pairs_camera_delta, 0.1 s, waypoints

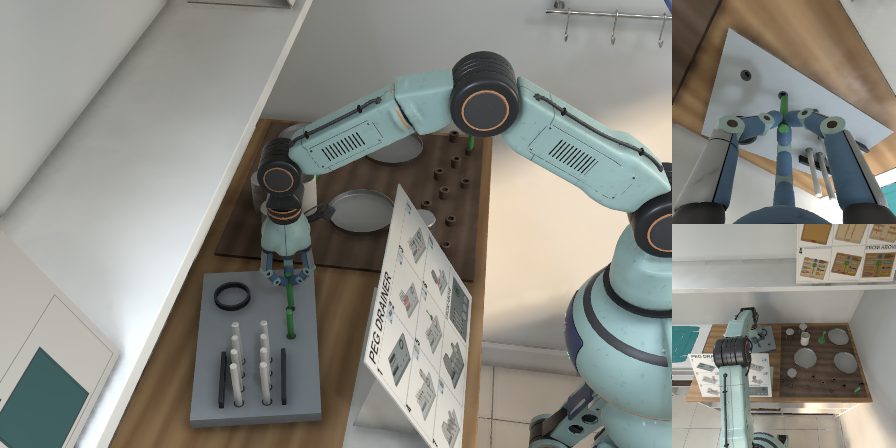R -87 98 1518, 1 77 64, 6 64 -77, 5, tips 0 -11 144, 8 5 144, -9 6 144. Base. Camera 1148, -2 -77 -64

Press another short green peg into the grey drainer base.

position x=+2 y=+6 z=+8 rotation rx=+0.3 ry=-1.1 rz=+1.4 grip=+17 thumb thumb_x=+0 thumb_y=+23 thumb_z=-16 index index_x=-28 index_y=-14 index_z=-24 middle middle_x=+28 middle_y=-19 middle_z=-26 | base forward=+0 left=+0 turn_left=+0.0
